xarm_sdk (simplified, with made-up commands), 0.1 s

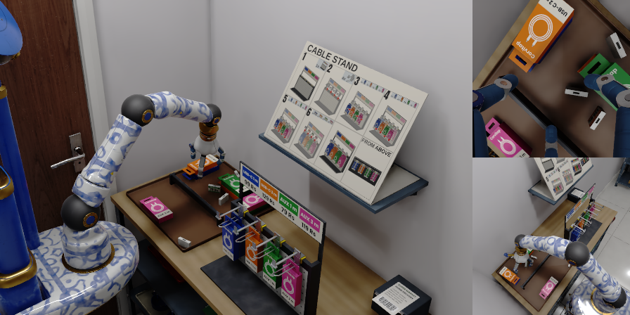R 596 146 114, 6 27 -96, 20 -95 -25, 96, tips 0 -56 147, 49 28 147, -49 28 147. Base. Camera -404 -1342 1290, 51 67 -54, 79 -61 0
arm.set_servo_cartesian([596.3, 145.8, 113.7, -165.2, -6.4, 10.5])
arm.set_gripper_position(575)
arm.move_thumb(0.0, -56.0, 146.7)
arm.move_index(48.7, 27.7, 146.6)
arm.move_middle(-48.5, 28.2, 146.7)
base.move(0.0, 0.0, 0.0)

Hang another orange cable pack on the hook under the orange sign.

arm.set_servo_cartesian([631.3, 192.7, 103.2, -173.3, -2.9, 7.0])
arm.set_gripper_position(576)
arm.move_thumb(0.0, -56.2, 146.7)
arm.move_index(48.8, 27.8, 146.6)
arm.move_middle(-48.8, 28.3, 146.7)
